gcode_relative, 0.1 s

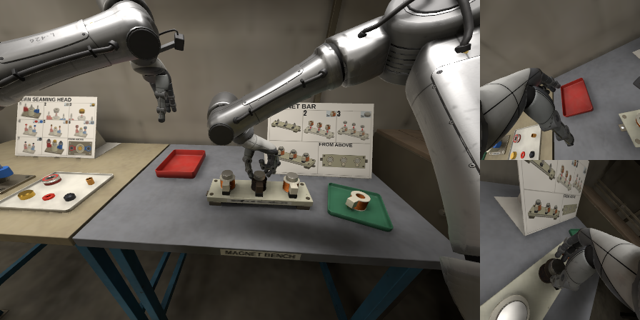R 579 -173 96, 0 0 -100, 8 -100 0, 40, tips 14 23 134, 26 79 135, 6 78 136, -11 43 71. L 677 86 278, 0 0 -100, -100 0 0, 104, tips 9 10 133, 25 -112 135, 6 -113 135, -11 -113 131. Camera 145 -18 395, 86 -18 -48, -20 -98 0

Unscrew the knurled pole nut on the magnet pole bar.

T1 G91 G1 X0.0 Y0.0 Z0.0 A0.0 B0.0 C0.0 S32.5
T1 M100 (thumb) 0.5 1.4 0.0
T1 M100 (index) 0.0 -2.1 0.0
T1 M100 (middle) 0.0 -1.9 0.0
